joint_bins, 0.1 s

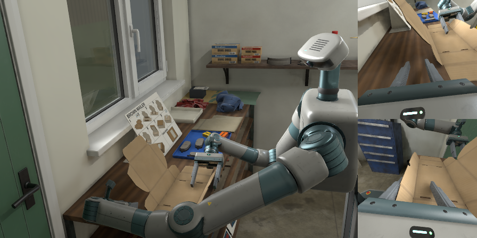R joints 18 25 -14 108 91 -84 125, 512 -74 20, -2 92 -40, 100 1 -4, 90. L joints 63 31 -59 49 123 -77 94, 757 170 40, 1 -87 -50, -100 -1 0, 52. Torso joints 645. Base. Camera 164 1217 821, 31 -89 -34, -95 -31 -6

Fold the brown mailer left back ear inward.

128 128 128 128 128 128 128 180 128 128 128 128 128 128 128 160 128 128 128 128
